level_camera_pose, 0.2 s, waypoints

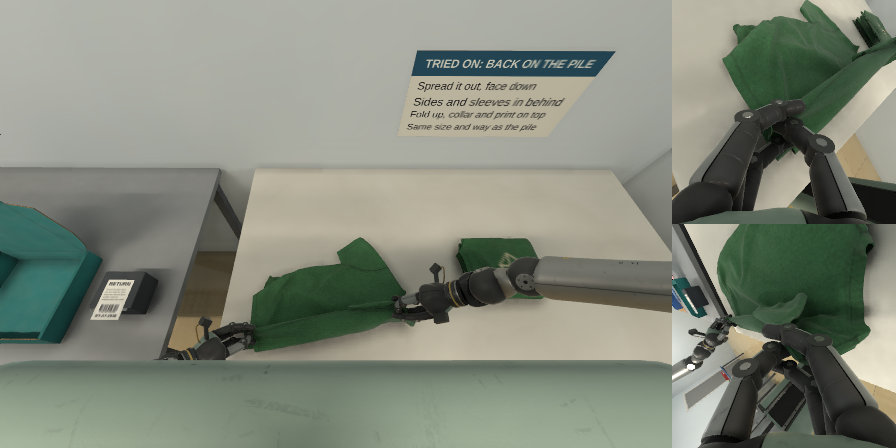R 165 727 201, -68 73 0, 73 67 -15, 0, tips 0 6 140, 23 -14 139, 0 18 152, -23 -14 139. L -241 805 154, 66 55 51, 75 -42 -51, 0, tips 0 -8 140, 23 13 139, 0 -18 153, -23 13 140. Base. Head 0 57. Camera 846, 0 84 54, 100 0 0
R541682300432573500573567485000t500500500i500500500m500500500r500500500 L440701289566555551575458449000t500500500i500500500m500500500r500500500 B500500500 E500500

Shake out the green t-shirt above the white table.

R541683309432573500573567485000t500516487i500499500m500467485 L440701288566556551575458448000t500485488i500499501m500534485r500501500
